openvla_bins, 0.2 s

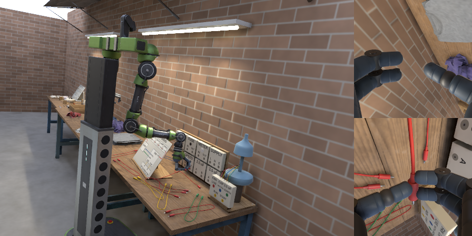R 60 365 1843, 42 89 17, 79 -45 41, 2, tips 0 -9 125, 12 10 130, -12 10 130. L -553 -146 2468, 44 61 66, -89 40 23, 25, tips 0 22 130, 12 -20 130, -12 -20 130. Base. Camera 808, 13 -97 -19

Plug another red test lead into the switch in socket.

127 127 129 128 128 128 0 128 128 128 128 128 128 128 128 128 126 129 130 128 128 128 50 128 128 128 128 128 128 128 128 128 126 118 131
